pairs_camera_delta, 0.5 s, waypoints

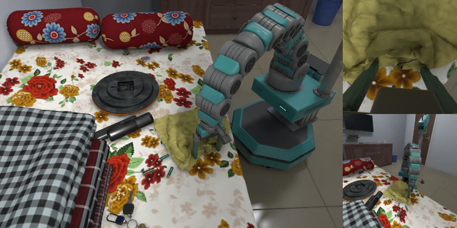R 125 133 942, 2 71 70, 93 -27 25, 79. Camera 771, -1 -71 -70

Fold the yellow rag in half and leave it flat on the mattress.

position x=+19 y=-38 z=-15 rotation rx=-0.3 ry=-0.3 rz=+0.2 grip=-9
